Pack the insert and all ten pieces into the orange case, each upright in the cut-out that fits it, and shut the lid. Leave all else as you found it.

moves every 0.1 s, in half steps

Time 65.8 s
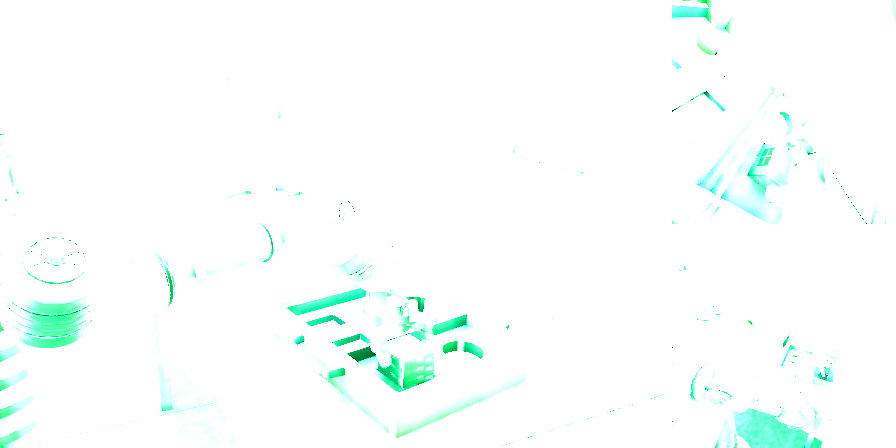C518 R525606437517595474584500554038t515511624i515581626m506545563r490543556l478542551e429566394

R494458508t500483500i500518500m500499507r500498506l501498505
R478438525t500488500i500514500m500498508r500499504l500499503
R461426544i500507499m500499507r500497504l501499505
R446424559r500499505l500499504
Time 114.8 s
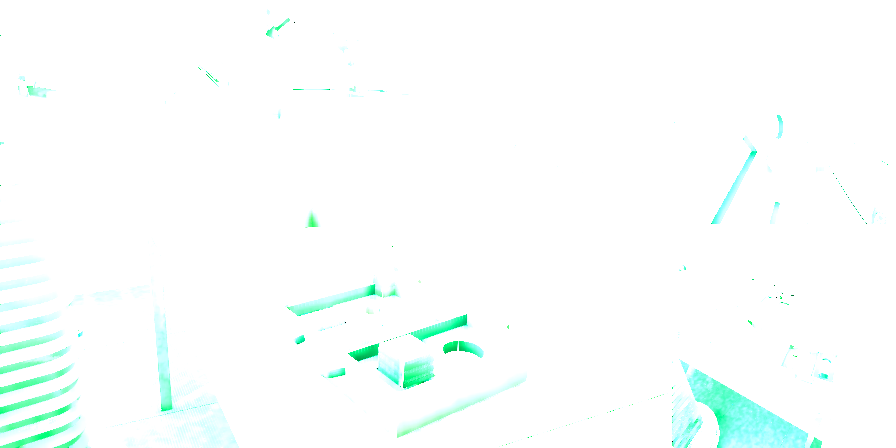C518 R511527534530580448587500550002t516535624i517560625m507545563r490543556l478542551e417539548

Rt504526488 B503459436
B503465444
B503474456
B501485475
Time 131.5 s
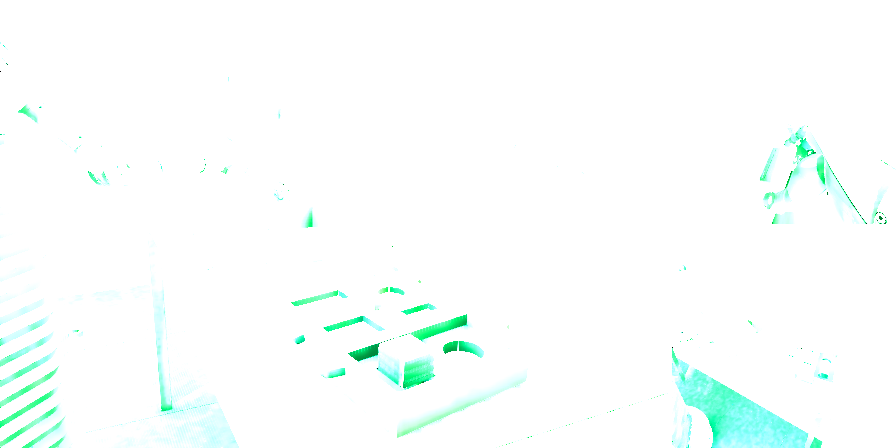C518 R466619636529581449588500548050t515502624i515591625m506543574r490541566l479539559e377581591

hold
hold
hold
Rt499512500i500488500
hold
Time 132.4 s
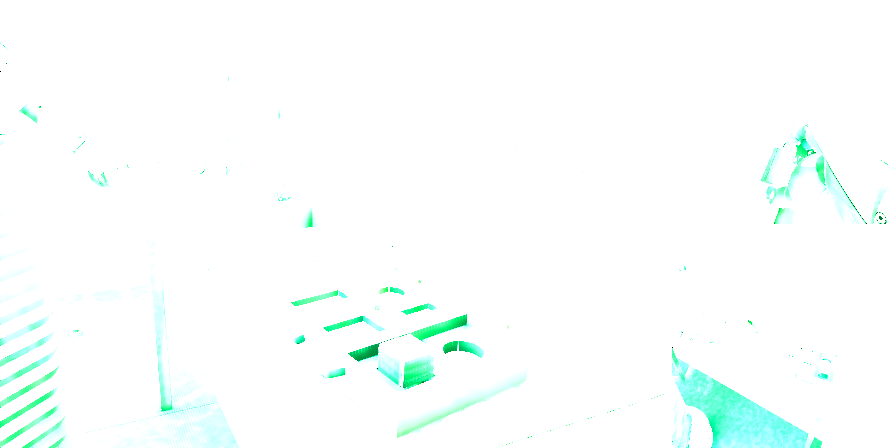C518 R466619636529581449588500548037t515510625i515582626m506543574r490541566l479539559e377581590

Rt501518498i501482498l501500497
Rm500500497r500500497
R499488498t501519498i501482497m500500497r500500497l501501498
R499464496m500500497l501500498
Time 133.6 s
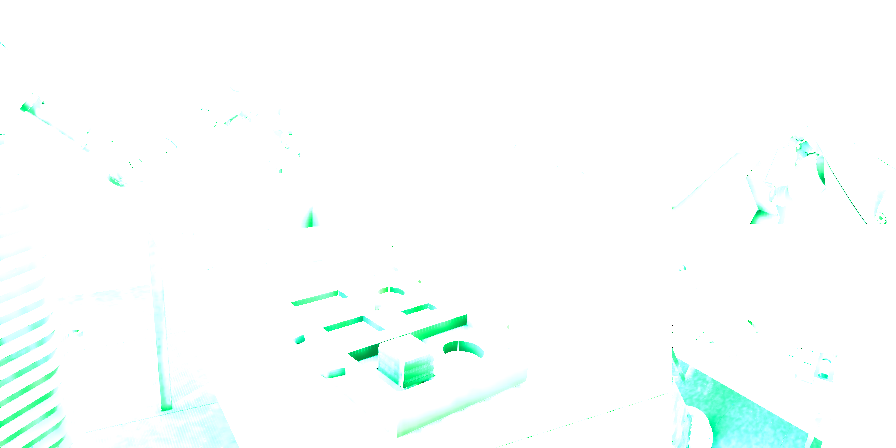C518 R474581622531581451585499553035t515512625i514579625m506544564r490541557l479541552e390576580

R534408436498496501500
R537418427498494501500t500519497r500501499
R543436417500496500500
R548454407500496500500
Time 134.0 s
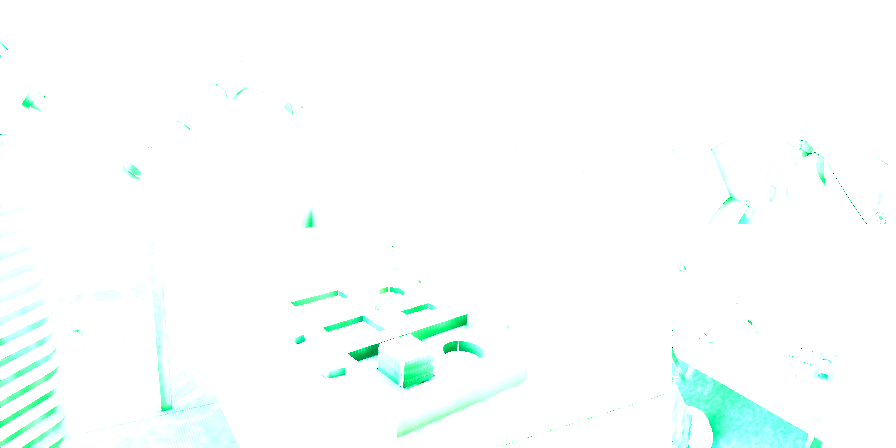C518 R482564608533581451583500556035t515512624i514579625m506545563r490542556l478542551e401568569

R550476405500496500500
R548498407500496500500
R540510422500496500500
R531512441
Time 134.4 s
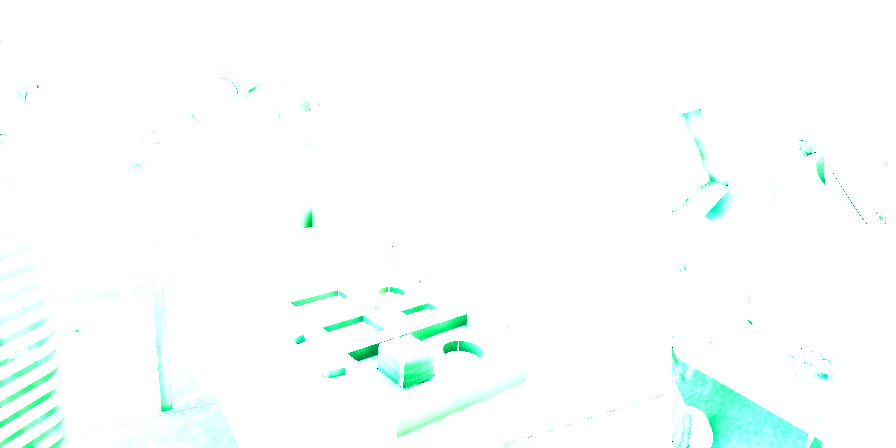C518 R492562589534581452581501559035t515512624i514579625m506545563r490543556l478542551e409559546

R517508464
R506504484
hold
hold
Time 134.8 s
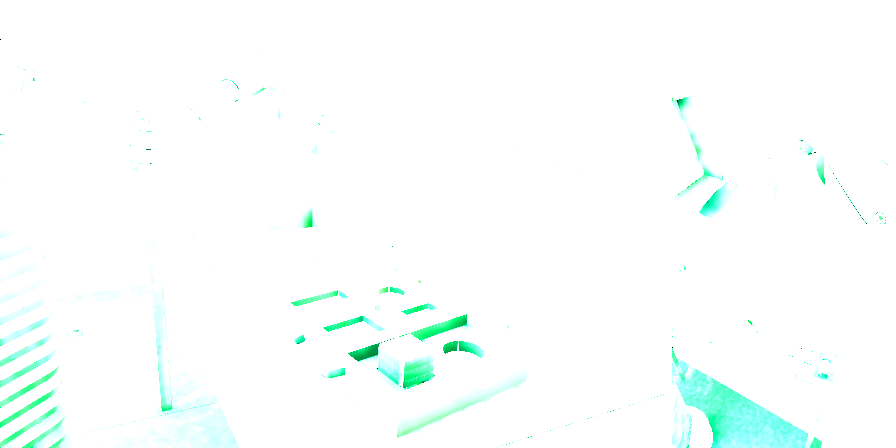C518 R495563585534581452581500559035t515512624i514579625m506545563r490543556l478542551e410555538

hold
hold
B499499499
B496494498
B491488496
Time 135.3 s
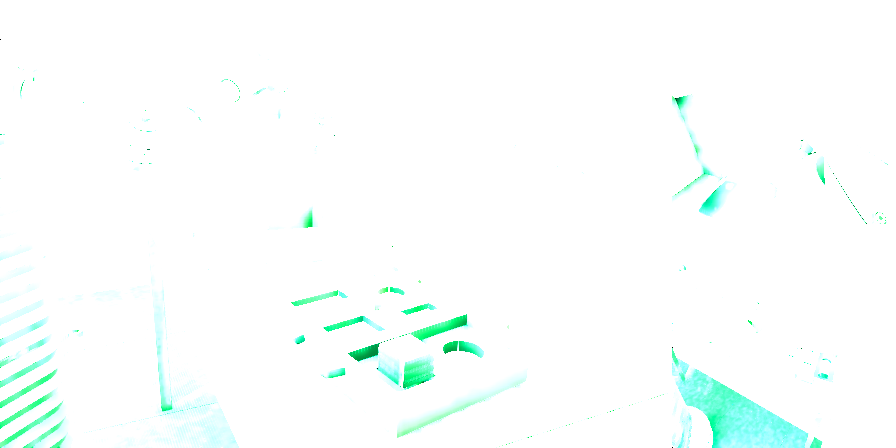C518 R495563583534581452581500559035t515512624i514579625m506545563r490543556l478542551e410555537

R501502496502498499500 B486482493
B482478491
R497498497 B479474489
B476470488
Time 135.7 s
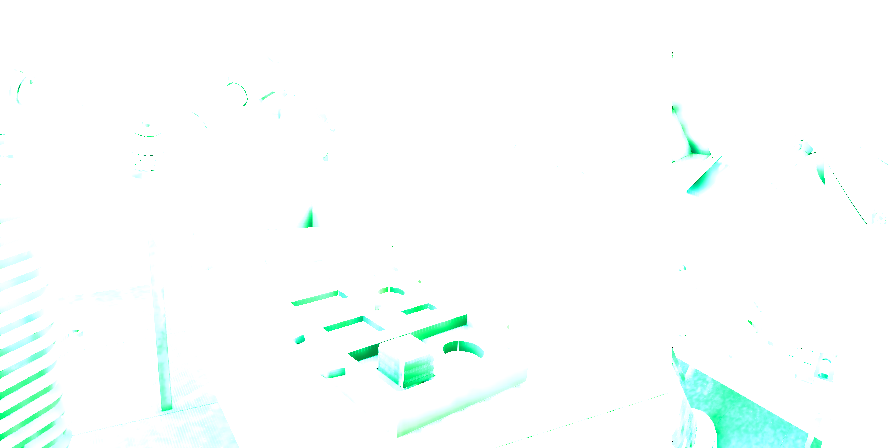C518 R501563567534581453582500557035t515512624i514579625m506545563r490543556l478542551e414554523

B475468487
B475469488
B476470488
B478473489
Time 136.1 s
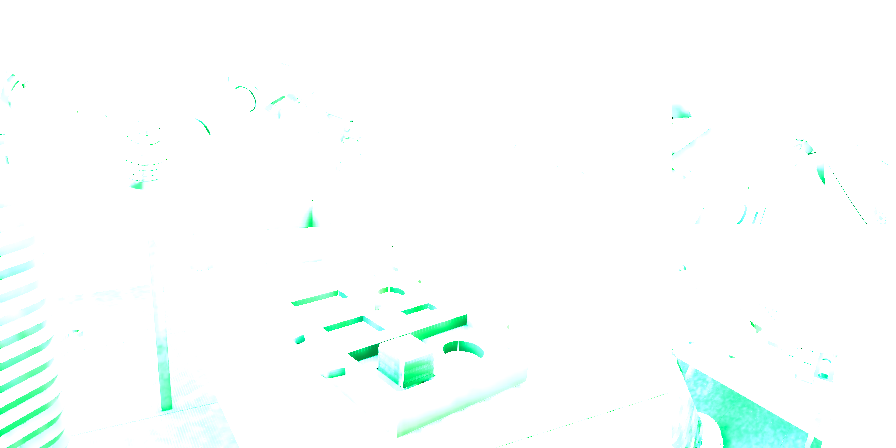C518 R508563543532581451584500554035t515512624i514579625m506545563r490543556l478542551e420554504

B481476490
B485481492
B489486494
B494492496
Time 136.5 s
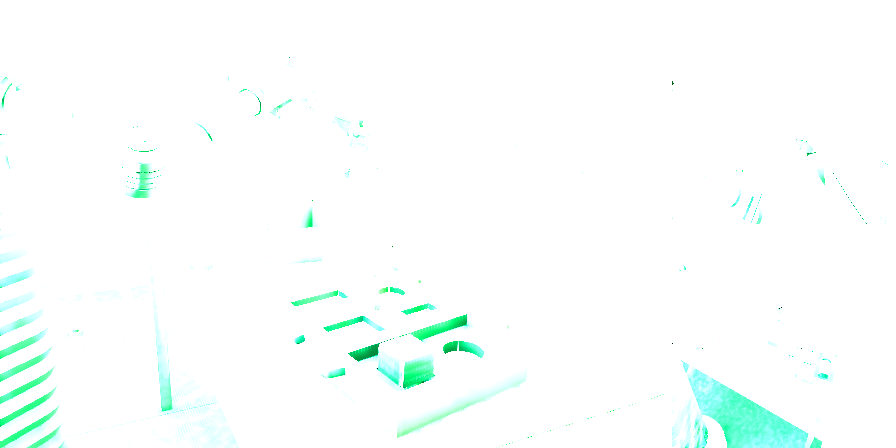C518 R512563530531581451585500552035t515512624i514579625m506545563r490543556l478542551e423554491

B497496498
B497495498
B493489496
B489483494
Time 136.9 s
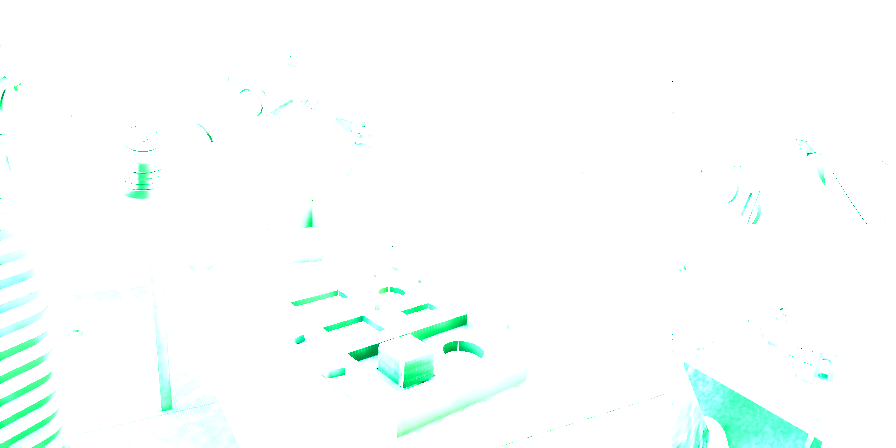C518 R513563526530581450586500551035t515512624i514579625m506545563r490543556l478542551e424554487

B485477491
B482472489
B480469488
B479467488
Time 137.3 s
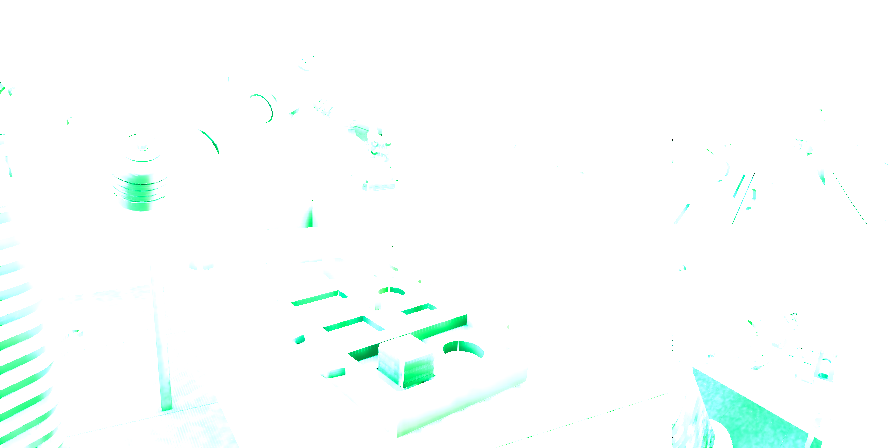C518 R520563506529581449587500549035t515512624i514579625m506545563r490543556l478542551e429554471

B479468488
B479468488
B480470488
B483474489
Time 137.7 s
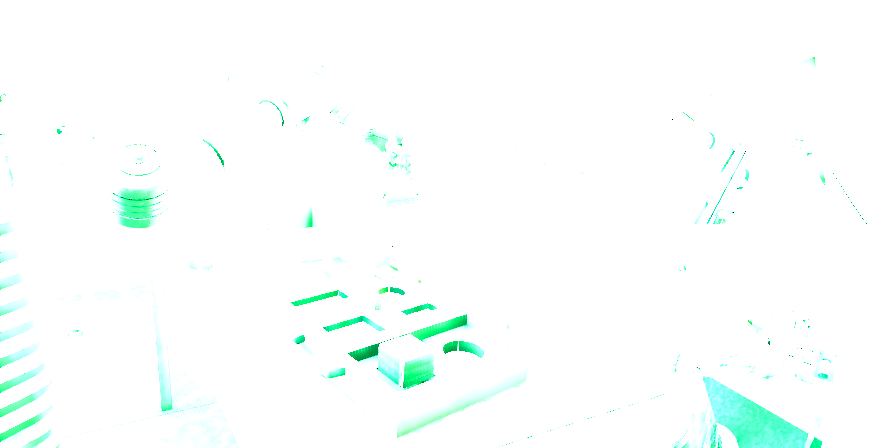C518 R525563484527581448589500546035t515512624i514579625m506545563r490543556l478542551e433554453

B486479491
B489483494
B493489496
hold
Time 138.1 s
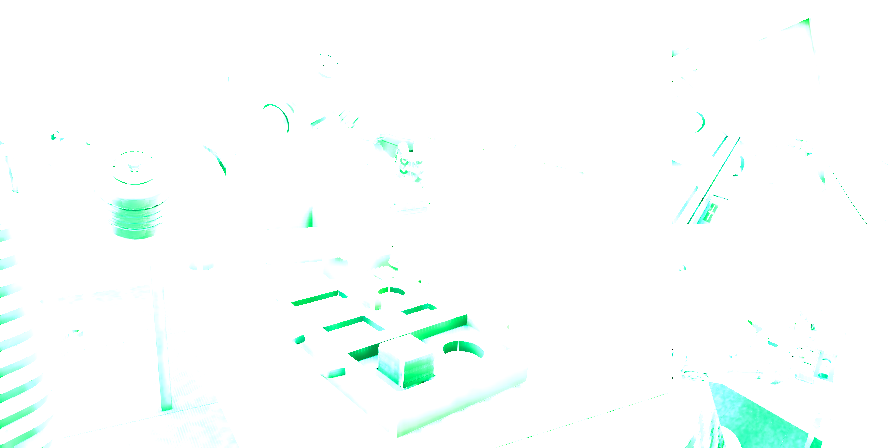C518 R528563473526581448590500544035t515512624i514579625m506545563r490543556l478542551e436554442

hold
hold
hold
hold
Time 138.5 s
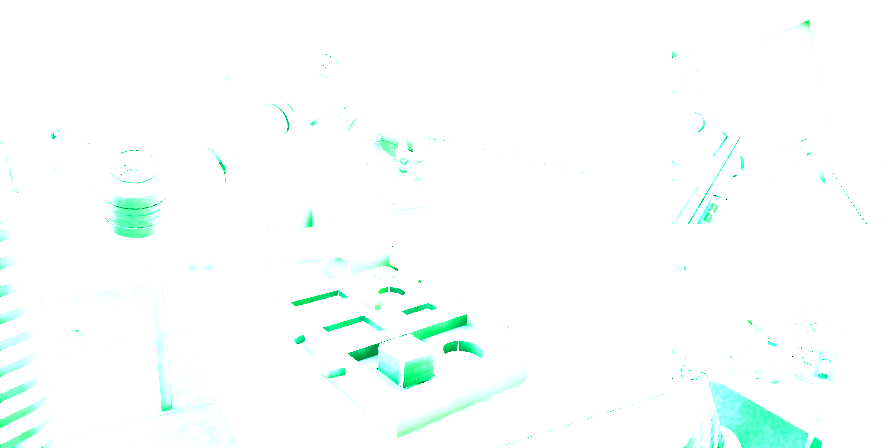C518 R527563474526581448590500544035t515512624i514579625m506545563r490543556l478542551e436554442

hold
hold
R499504502
R501522504500498500500
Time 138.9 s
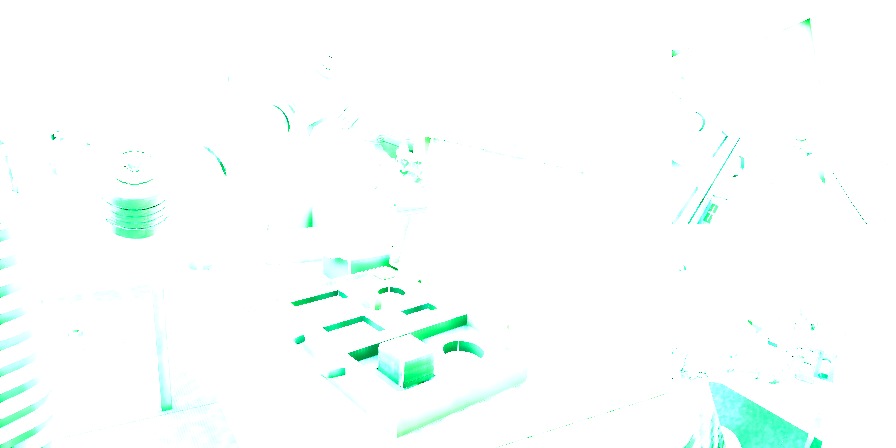C518 R528564474526581448590500544035t515512624i514579625m506545563r490543556l478542551e436554443

R505546505500496500500
R510570506500492500500
R515584508500490500500
R515594510499490498500
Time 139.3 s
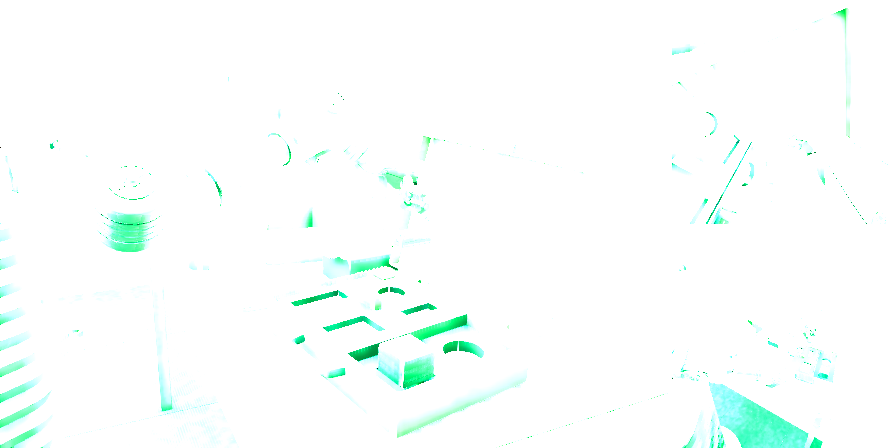C518 R531578475528581449587500549035t515512624i514579625m506545563r490543556l478542551e433559443

R515592510499490498500
R513586509499490498500
R512574507500492500500
R508554506500494500500
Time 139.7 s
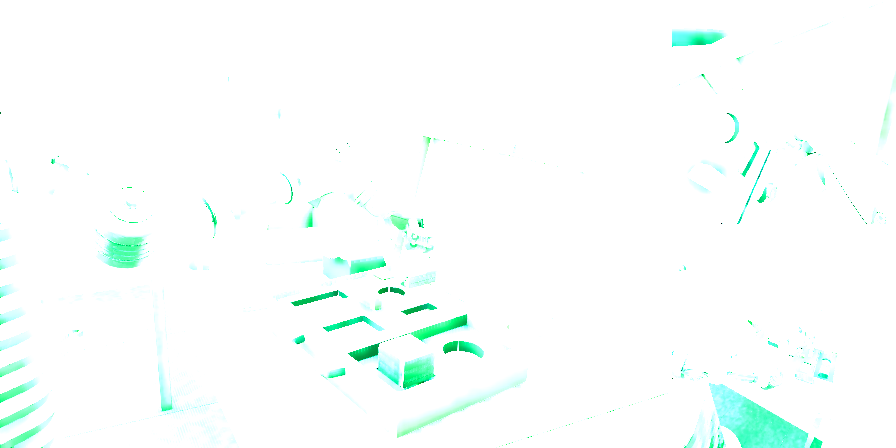C518 R534594477531581451584500554035t515512624i514579625m506545563r490543556l478542551e430567448

R505536505
R501522502
R500510500
R498502501499498498500
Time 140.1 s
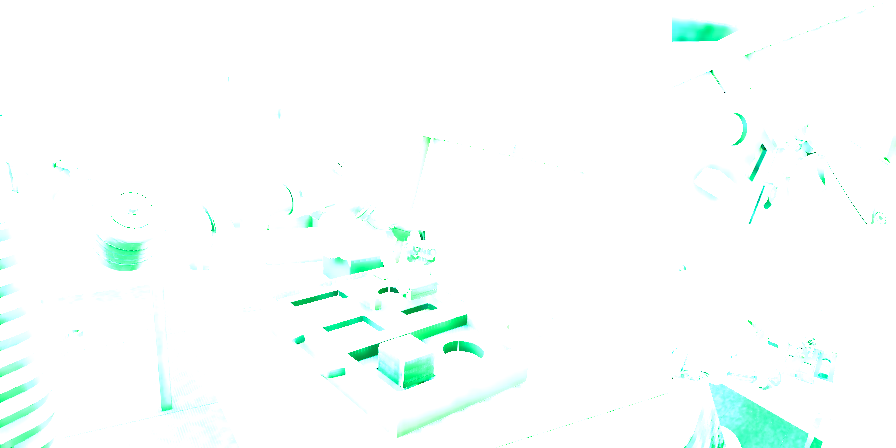C518 R534598477532581451584500555035t515512624i514579625m506545563r490543556l478542551e429569450

hold
hold
R498500501
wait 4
R497502503
hold
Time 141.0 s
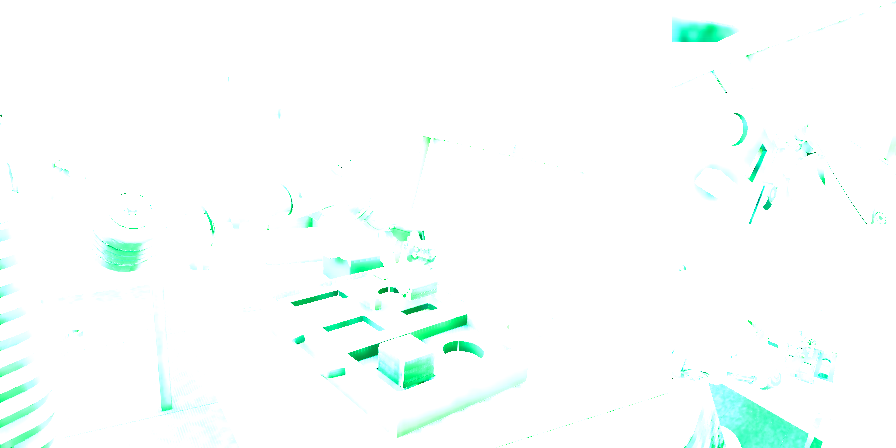C518 R534599478533581451583500556035t515512624i514579625m506545563r490543556l478542551e429569449

hold
hold
R500502500504500507500
R504506499510500514500
R506508498514500521500
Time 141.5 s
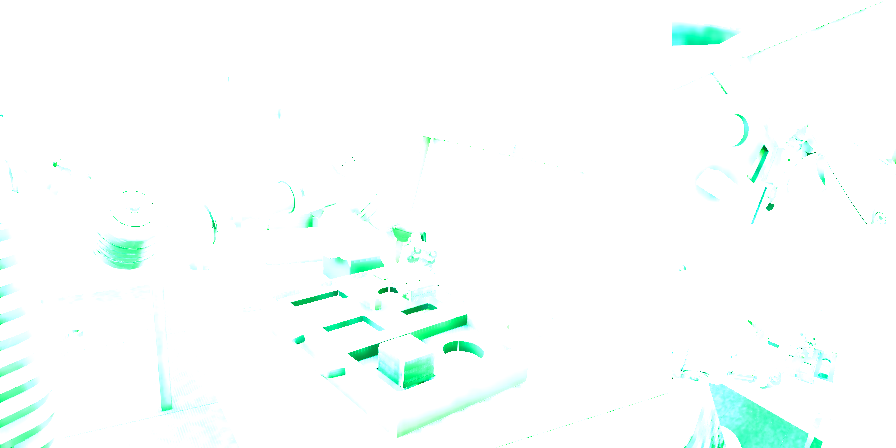C518 R535599478529584454583502556035t515512624i514579625m506545563r490543556l478542551e430568450

R505510496516502527500
R503508497515502525500
R502506499512500521500
R500506500509500516500
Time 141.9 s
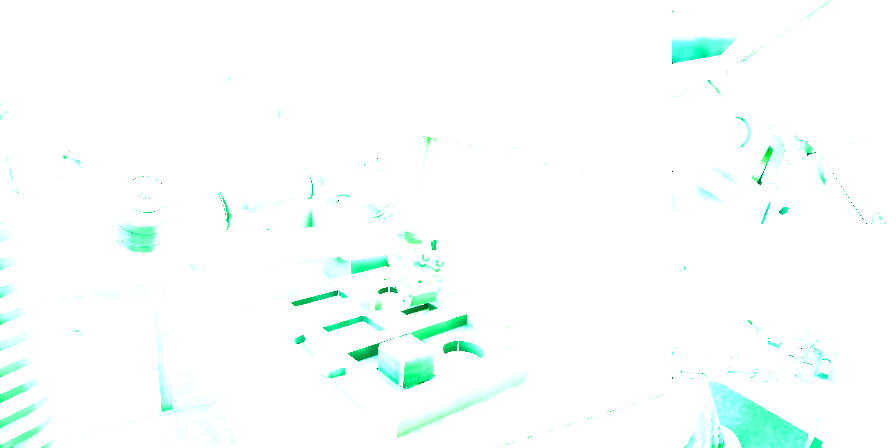C518 R535601477514591462583510556035t514512624i514579625m506545563r490543556l478542551e434564455

R500508500508500512500
R498514501
R498518501
R504514499
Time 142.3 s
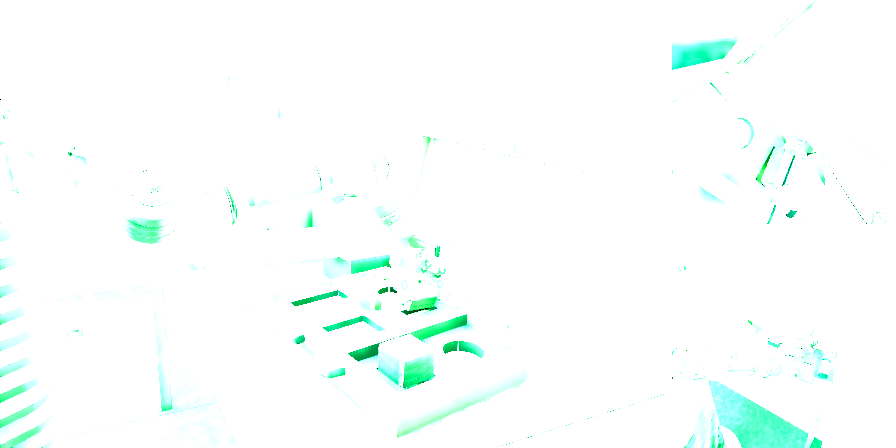C518 R535603477509593466582513556035t514512624i514579625m506545563r490543556l478542551e435562458

R508506498499500498500
R504504501493500490500
R495506504486500479500
R489508505482500474500
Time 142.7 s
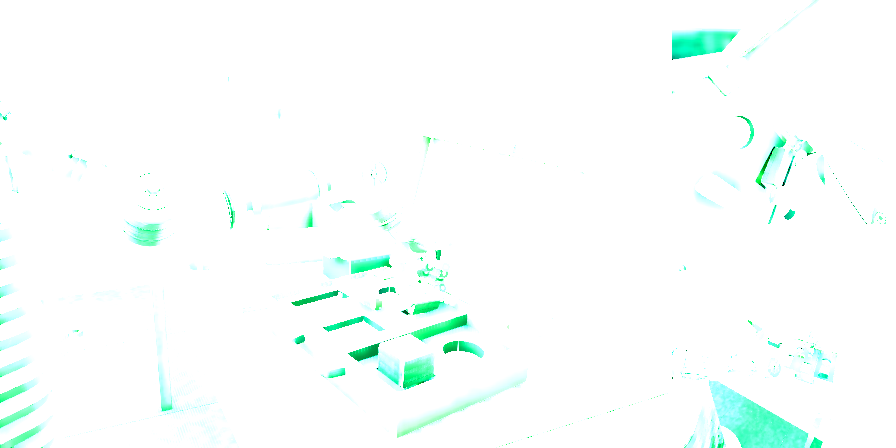C518 R537605477515591461583510555035t514512624i514579625m506545563r490543556l478542551e434565458

R487508506484500473500
R488508508484500473500
R488510508485500475500
R491510505489500484500
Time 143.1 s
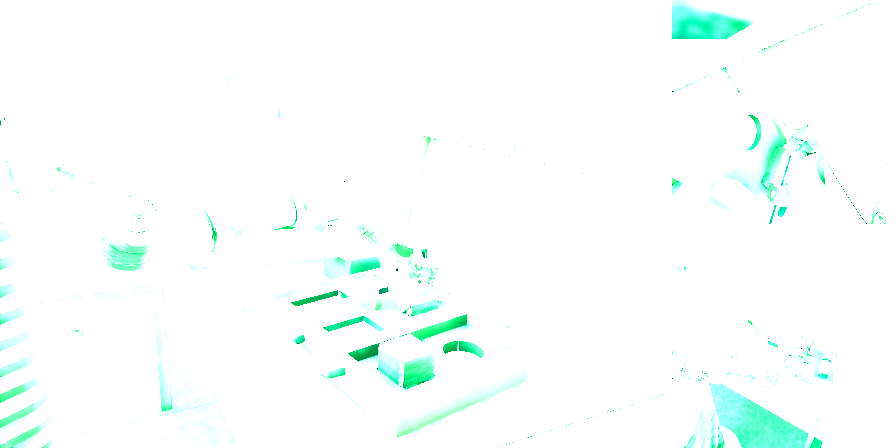C518 R535606478529583453584502555035t514512624i514579625m506545563r490543556l478542551e428572454

R494510502
hold
hold
hold
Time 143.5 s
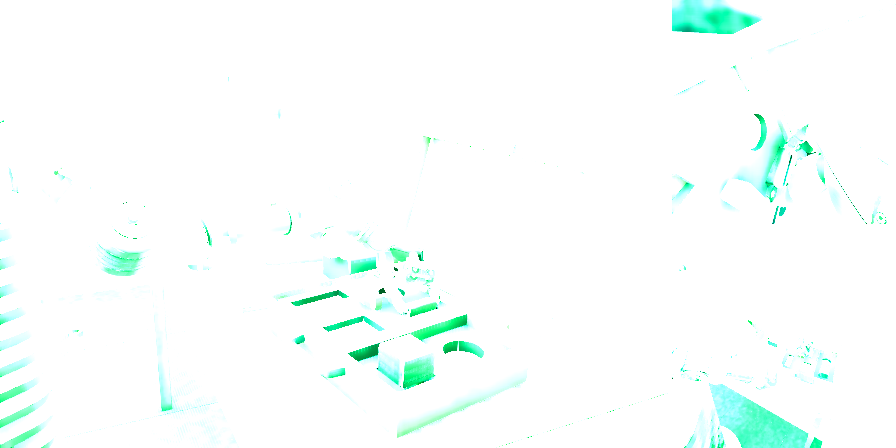C518 R535607478533580450584500555035t514512624i514579625m506545563r490543556l478542551e427573454

Rt501514498i502486498
R498498501t500505500i500495500
Rt500499500i500501500
R498494501t500497500i500503500
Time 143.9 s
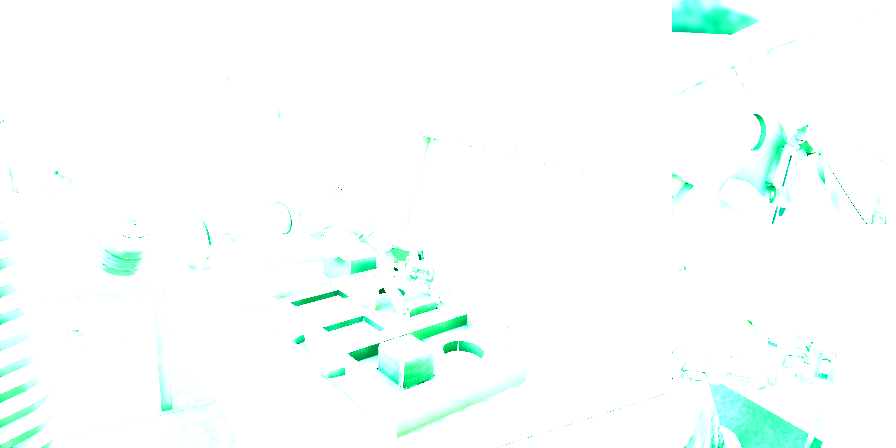C518 R535607478533580450584500555037t514511624i514580626m506545563r490543556l478542551e427573454

R494478502502502499500t500495500i500505500
R489460505504506501500t500495500i500506500m500499505r500500503l500499502
R473452516510514506500t500498500i500504500m500498507r500499504l501498505
R457456525517524510500t501500500m500499509r500498507l500499504
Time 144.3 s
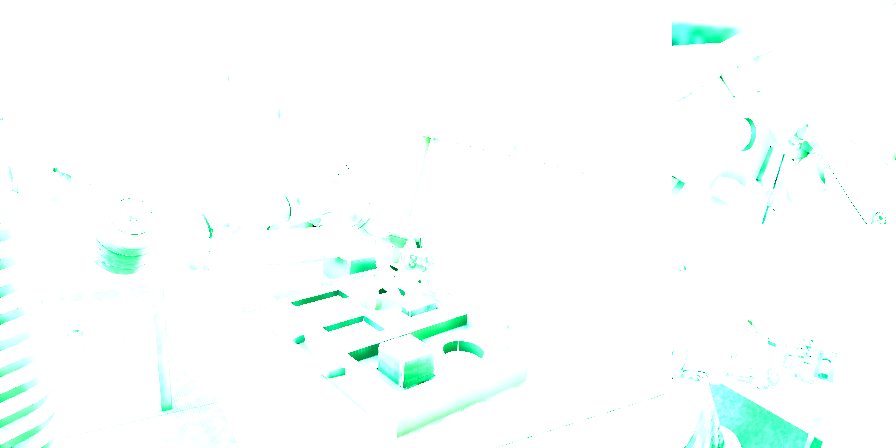C518 R532601479530582451586499551044t514506624i514586626m506543567r490542558l478540553e428571452

R446466530522530512500m500500506r500499504
R444476530524530512500m500501504r500501503l500500502
R444484530524530510500t500501500r500500502
R444488530523530508500l500500502
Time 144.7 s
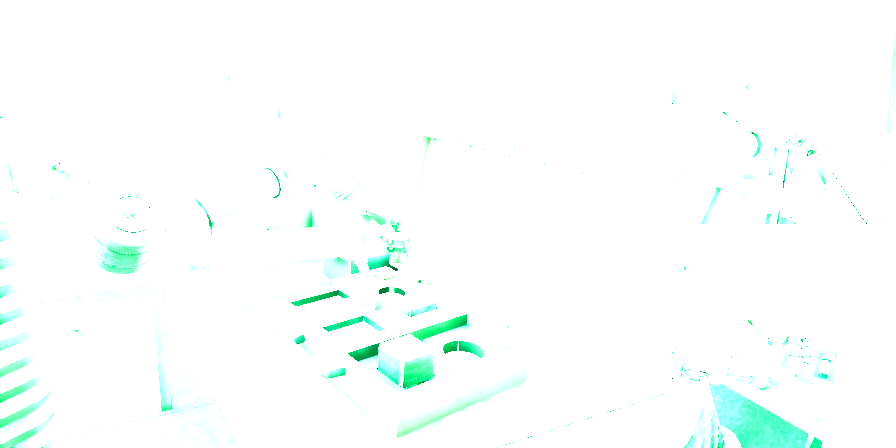C518 R521595486514591461595499532043t515507624i514587626m506544573r490542563l478540557e428571451

R442492531525532507500m500500501r500500502l500500502
R440492532525532507500r500500502
R440494530524532506500
R440496530526530503500r500499501l501499501
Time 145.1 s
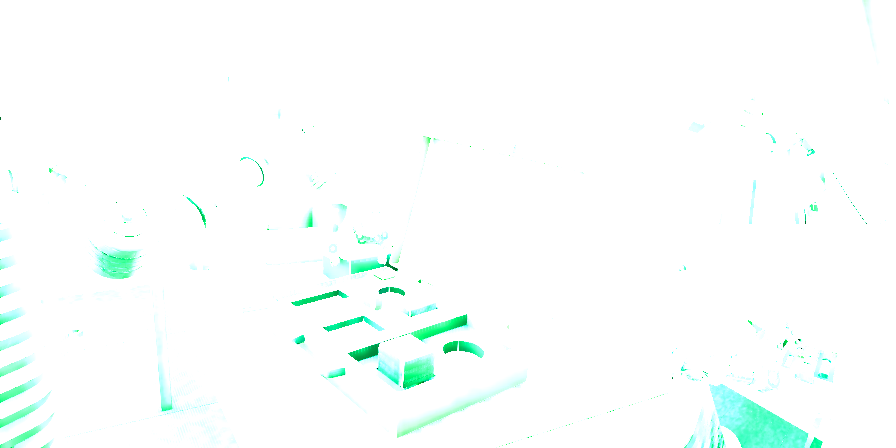C518 R509594493503597475599499511043t515507624i514587626m506544574r490541566l478540559e427572449

R442496529526530503500
R442496529525530501500
R440496530527530499500
R440496530526530497500
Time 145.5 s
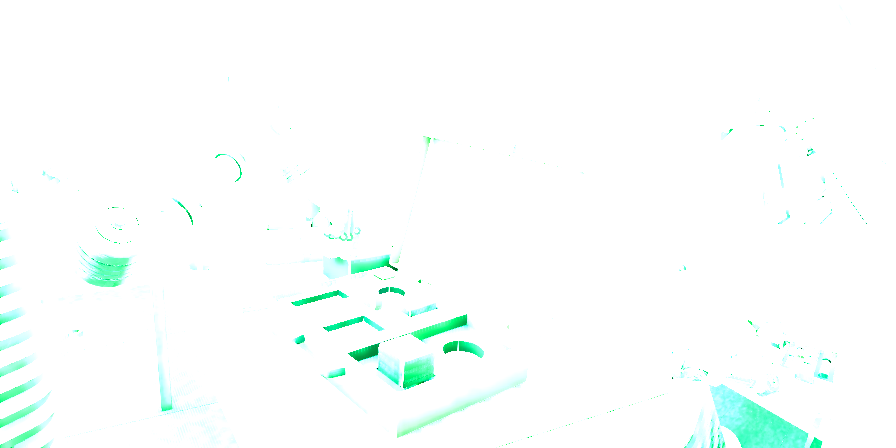C518 R497593499500600493599499490043t515507624i514587626m506544574r490540566l479539560e424573445

R438494530526532497500
R438496532526532497500
R438498532526530495500
R440498530523530493500
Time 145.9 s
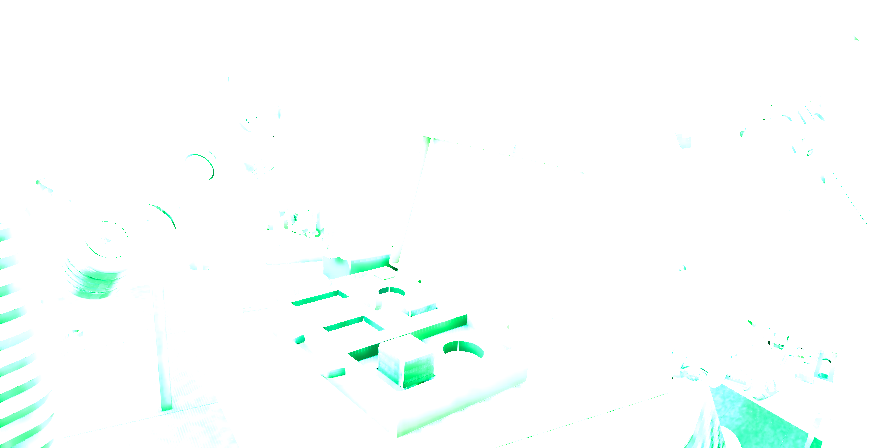C518 R486592506504599511595500468043t515507624i514587626m506544574r490540566l479539560e419579446

R438498530523530492500
R437498533522530490500
R437498533521530488500
R437498533521530488500
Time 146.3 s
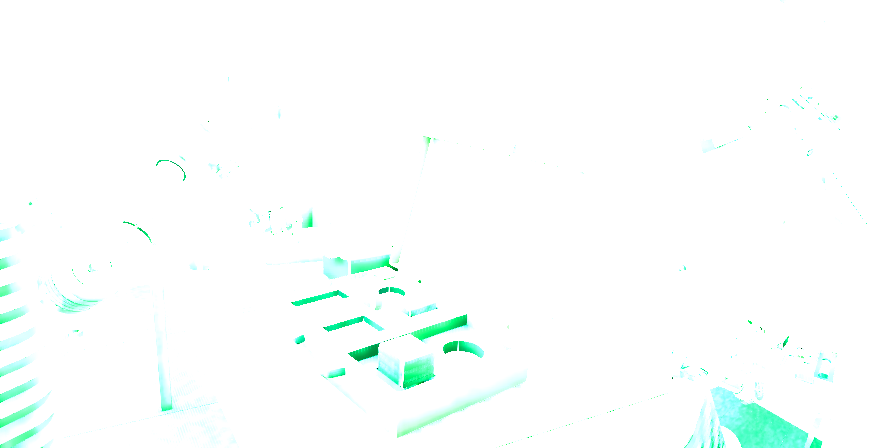C518 R473591512515596525586500449043t515507624i514587626m506544574r490540566l479539560e407591458

R437498533521530486500
R437500533520530484500
R440500532518528484500
R446500528515526485500
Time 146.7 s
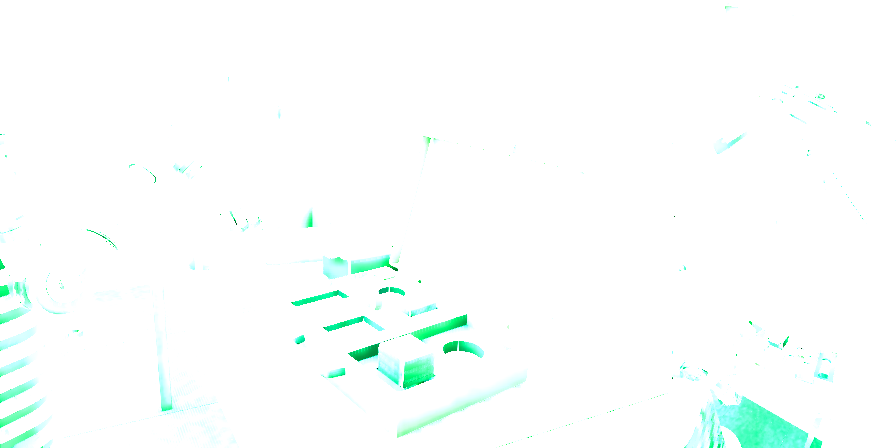C518 R462590519531589534574500432043t515507624i514587626m506544574r490540566l479539560e387601475

R455498523511520488500
R462500519508514491500
R478500510503508495500
R491502505
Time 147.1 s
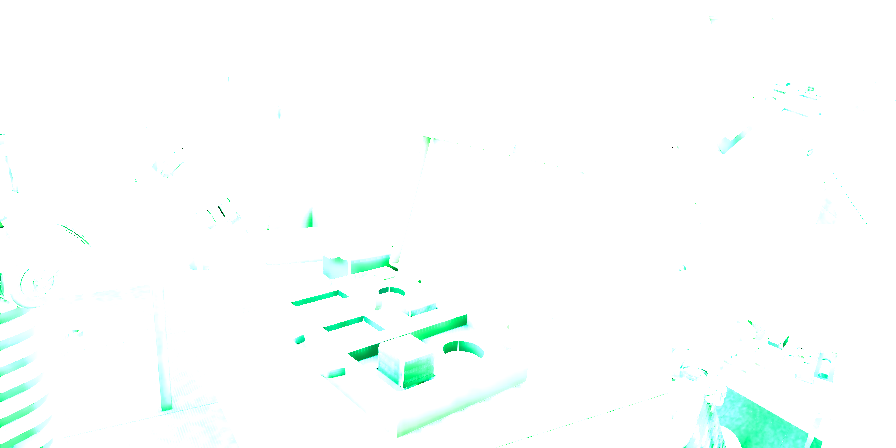C518 R455590523540585535566500425043t515507624i514587626m506544574r490540566l479539560e372602486

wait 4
R499502502
hold
R499502502502500499500
hold
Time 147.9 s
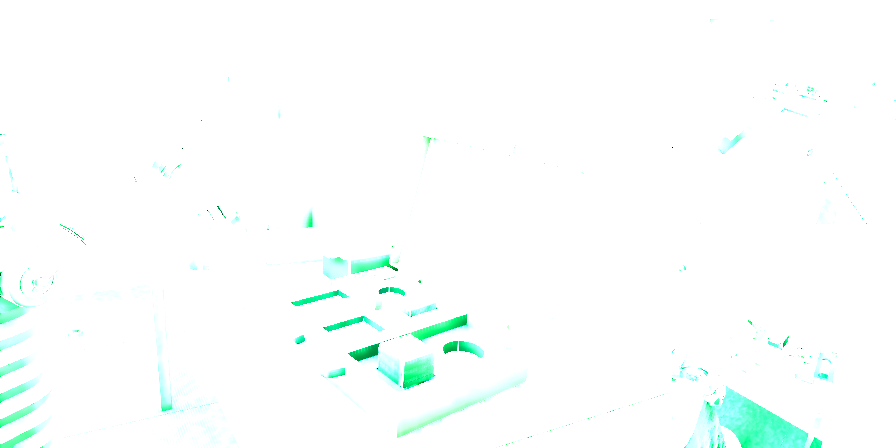C518 R455590523540585535565500424043t515507624i514587626m506544574r490540566l479539560e372602486

hold
hold
B500500503
R498502501 B499499511
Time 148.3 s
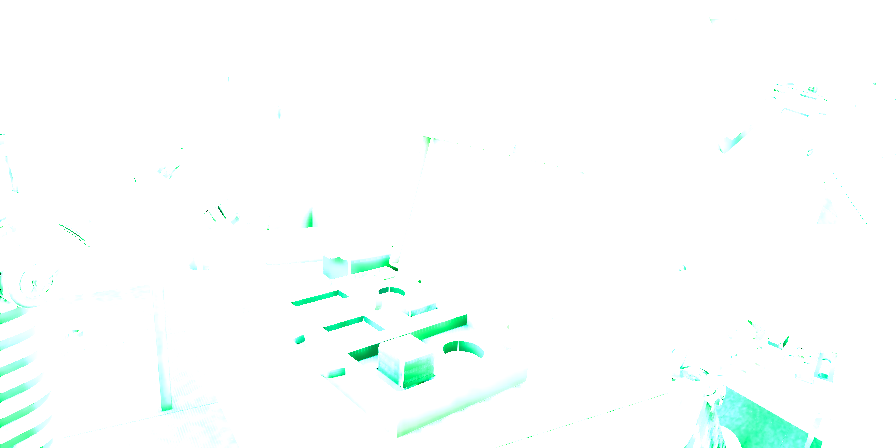C518 R455590524540584536566500425043t515507624i514587626m506544574r490540566l479539560e372602486

B498498523
B497497536
B497496548
B496496559
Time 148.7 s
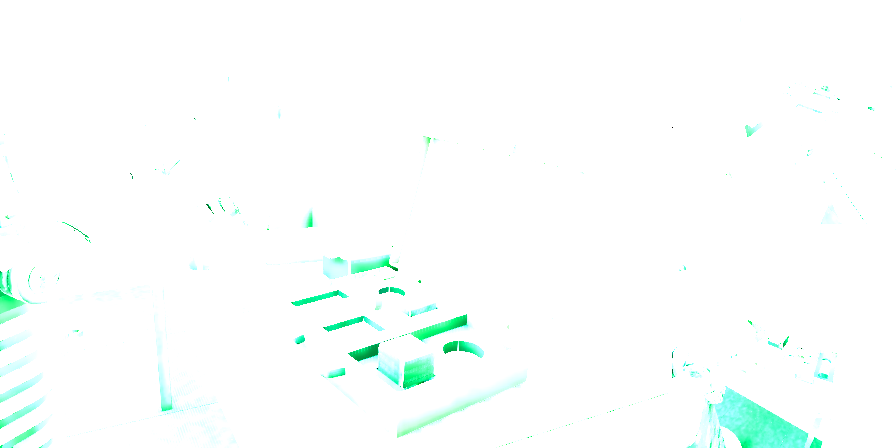C518 R451590536536584540574500433043t515507624i514587626m506544574r490540566l479539560e373602489

B495495566
B494494573
B494494577
B495494579
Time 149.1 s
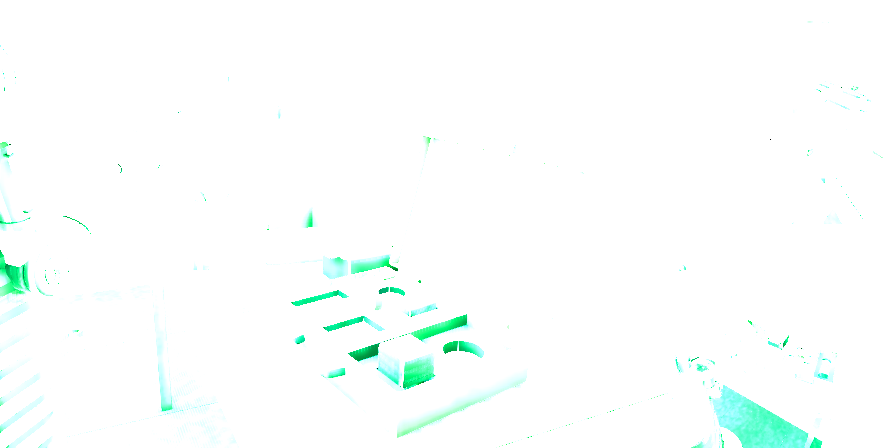C518 R441590556528584546585500448043t515507624i514587626m506544574r490540566l479539560e373602496

B495494579
B495494577
B494494573
B495494568
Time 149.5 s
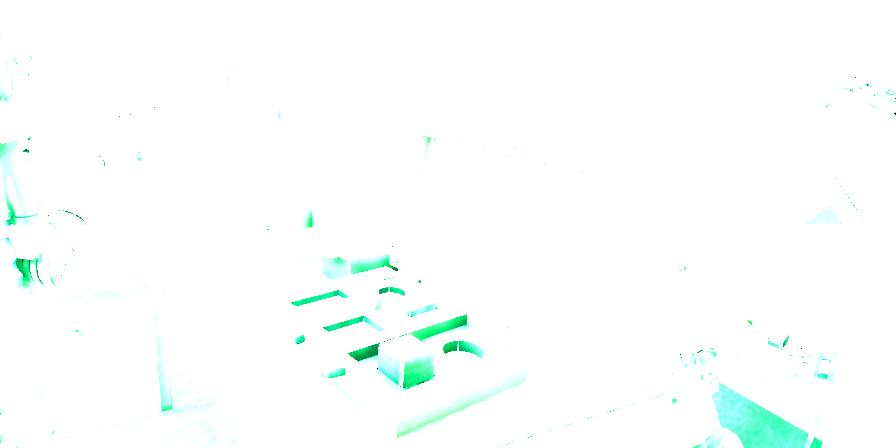C518 R423590579516584551595500470043t515507624i514587626m506544574r490540566l479539560e372602503

B495495559
B496496550
B497497539
B499498527
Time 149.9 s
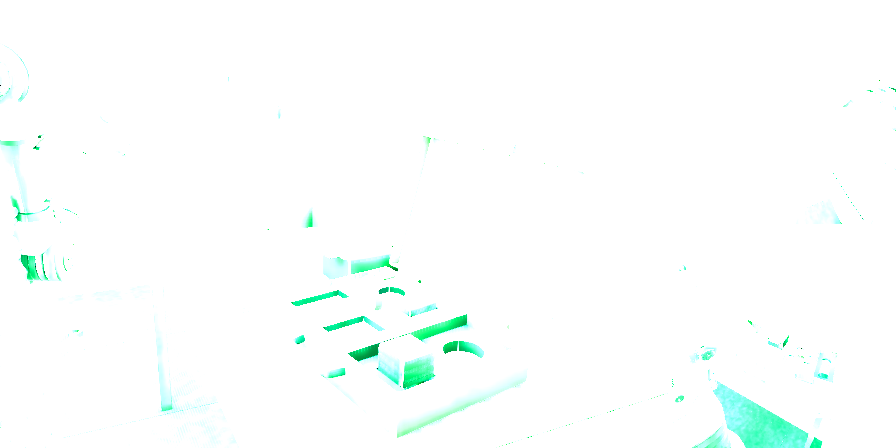C518 R411590589509584553598500483043t515507624i514587626m506544574r490540566l479539560e371602508

B499499514
hold
hold
hold
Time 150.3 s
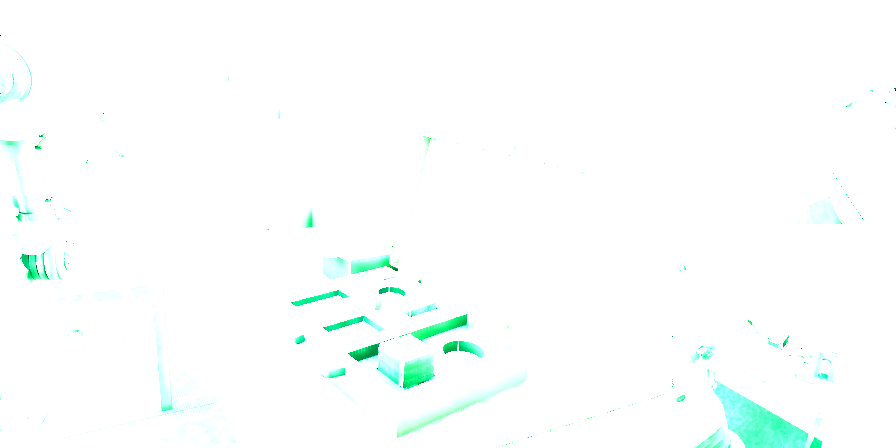C518 R409590590508584553599500485043t515507624i514587626m506544574r490540566l479539560e370602508

hold
R499506502t500501500
R504524515t500505500i501496500
R509544531
R515562544t500504500i500496500
